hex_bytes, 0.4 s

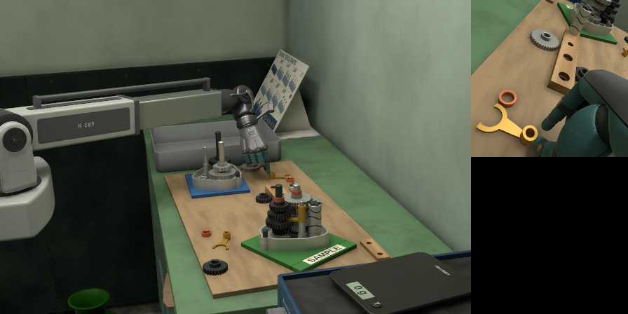R 66 649 1872, 23 97 5, 10 3 -99, 0, tips 15 36 122, 16 60 122, 6 35 85, -9 31 78, -18 32 70. Base. Camera 695, -1 31 95, 100 4 0

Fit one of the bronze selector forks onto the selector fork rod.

8B57F77758297FB743D307FF78F7FD7F886A80A804813813800800800800800800800800800
